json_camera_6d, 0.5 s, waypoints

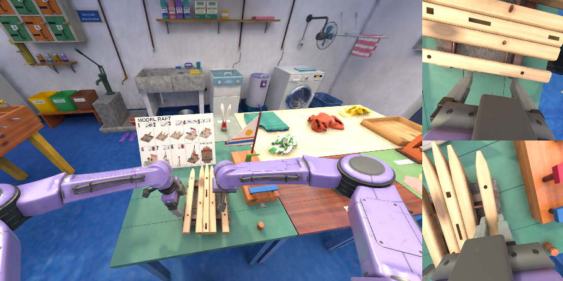R 53 233 638, 1 58 82, 100 -1 0, 25. L -126 267 603, 24 75 62, 1 63 -77, 85. Base. Head -2 39. Camera 654, 0 -77 -63
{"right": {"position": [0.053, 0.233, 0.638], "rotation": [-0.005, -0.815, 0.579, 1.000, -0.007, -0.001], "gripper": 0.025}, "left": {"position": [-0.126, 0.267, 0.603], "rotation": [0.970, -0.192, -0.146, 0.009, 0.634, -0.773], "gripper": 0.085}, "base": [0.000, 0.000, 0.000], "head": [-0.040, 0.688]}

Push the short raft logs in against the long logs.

{"right": {"position": [0.053, 0.225, 0.631], "rotation": [-0.008, -0.816, 0.578, 1.000, -0.007, 0.004], "gripper": 0.035}, "left": {"position": [-0.127, 0.267, 0.603], "rotation": [0.970, -0.195, -0.145, 0.013, 0.636, -0.771], "gripper": 0.085}, "base": [0.000, 0.000, 0.001], "head": [-0.040, 0.688]}
